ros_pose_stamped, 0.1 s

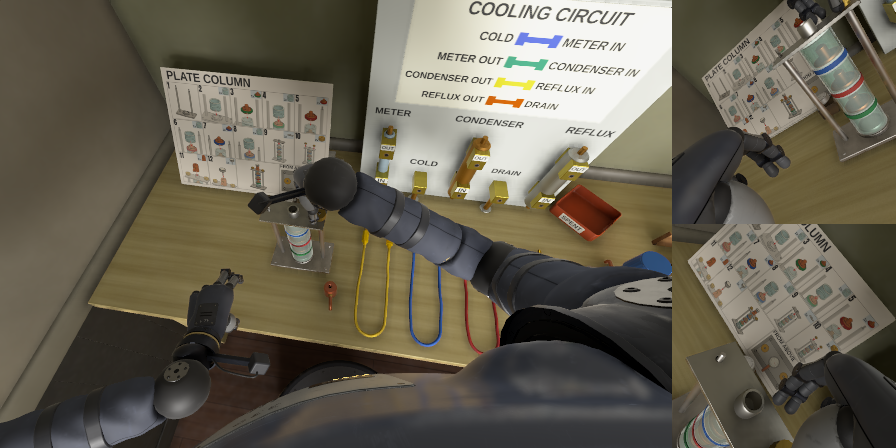R 471 -59 220, 0 0 -100, 100 5 0, 42, tips 17 15 125, 24 72 125, 6 72 126, -10 41 66, -22 39 60. L 348 134 122, 34 -7 -94, -92 19 -34, 68, tips 15 -5 125, 23 -88 125, 6 -88 125, -10 -40 66, -21 -39 60. Base. Head -15 60. Camera 113 -17 753, 49 -13 -86, -27 -96 0
right_pose: {position: {x: 0.4712, y: -0.0588, z: 0.2201}, orientation: {x: -0.688, y: -0.725, z: 0.001, w: 0.001}}
right_gripper: {position: 0.0416}
right_thumb: {thumb_x: 0.0173, thumb_y: 0.0150, thumb_z: 0.1251}
right_index: {index_x: 0.0235, index_y: 0.0716, index_z: 0.1250}
right_middle: {middle_x: 0.0062, middle_y: 0.0716, middle_z: 0.1257}
right_ring: {ring_x: -0.0101, ring_y: 0.0405, ring_z: 0.0660}
right_little: {little_x: -0.0217, little_y: 0.0387, little_z: 0.0599}
left_pose: {position: {x: 0.3480, y: 0.1345, z: 0.1218}, orientation: {x: -0.621, y: 0.765, z: -0.135, w: 0.110}}
left_gripper: {position: 0.0680}
left_thumb: {thumb_x: 0.0145, thumb_y: -0.0049, thumb_z: 0.1246}
left_index: {index_x: 0.0233, index_y: -0.0882, index_z: 0.1253}
left_middle: {middle_x: 0.0060, middle_y: -0.0877, middle_z: 0.1252}
left_ring: {ring_x: -0.0100, ring_y: -0.0400, ring_z: 0.0658}
left_little: {little_x: -0.0211, little_y: -0.0392, little_z: 0.0596}
base: {forward: 0.0000, left: 0.0000, turn_left: 0.000}
head: {pan: -0.268, tilt: 1.040}

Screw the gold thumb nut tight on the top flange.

right_pose: {position: {x: 0.4844, y: -0.0642, z: 0.2200}, orientation: {x: -0.689, y: -0.725, z: -0.001, w: 0.000}}
right_gripper: {position: 0.0311}
right_thumb: {thumb_x: 0.0153, thumb_y: 0.0260, thumb_z: 0.1231}
right_index: {index_x: 0.0235, index_y: 0.0717, index_z: 0.1249}
right_middle: {middle_x: 0.0062, middle_y: 0.0715, middle_z: 0.1257}
right_ring: {ring_x: -0.0102, ring_y: 0.0408, ring_z: 0.0657}
right_little: {little_x: -0.0215, little_y: 0.0387, little_z: 0.0600}
left_pose: {position: {x: 0.3490, y: 0.1340, z: 0.1215}, orientation: {x: -0.621, y: 0.765, z: -0.134, w: 0.109}}
left_gripper: {position: 0.0681}
left_thumb: {thumb_x: 0.0146, thumb_y: -0.0050, thumb_z: 0.1246}
left_ring: {ring_x: -0.0100, ring_y: -0.0401, ring_z: 0.0658}
left_little: {little_x: -0.0214, little_y: -0.0392, little_z: 0.0589}
base: {forward: 0.0002, left: 0.0000, turn_left: 0.000}
head: {pan: -0.270, tilt: 1.038}
